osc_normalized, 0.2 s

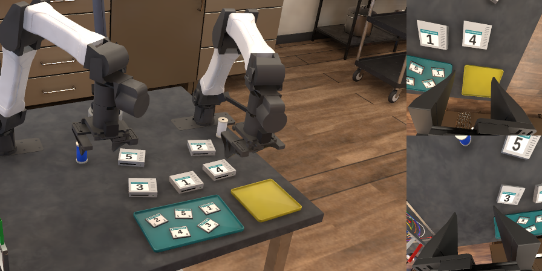R 311 -119 126, 2 -4 -100, 0 100 -4, 75. L 397 226 109, -3 1 -100, -3 100 1, 75. Camera 1405 -461 857, -75 43 -51, 43 89 11

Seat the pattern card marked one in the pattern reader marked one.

[0.000, 0.000, 0.000, 0.000, 0.000, 0.000, -1.00, 0.000, 0.000, 0.000, 0.000, 0.000, 0.000, -0.57]
